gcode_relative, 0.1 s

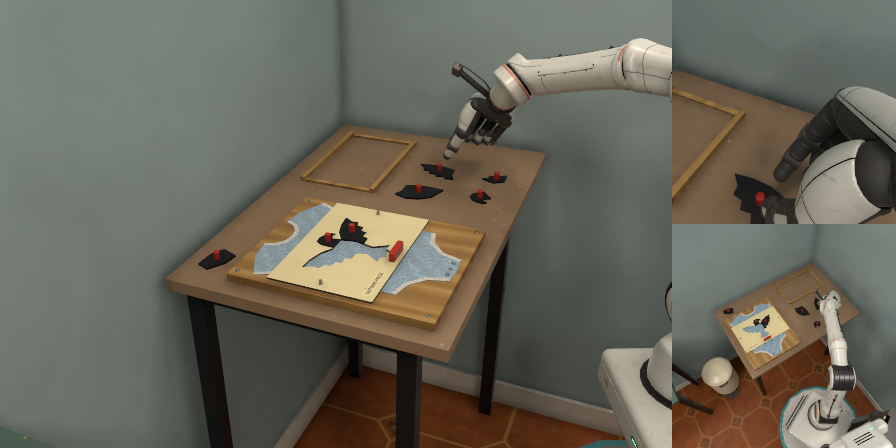R 415 -582 66, 48 -14 -87, -31 -95 -2, 7, tips 21 46 177, 23 87 178, 8 62 106, -14 57 94, -30 56 84. Base. Camera 651 978 745, 2 -87 -49, -100 -1 -3

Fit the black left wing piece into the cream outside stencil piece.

G91 G1 X-0.2 Y-0.2 Z-0.9 A0.0 B0.0 C0.0 S7.5
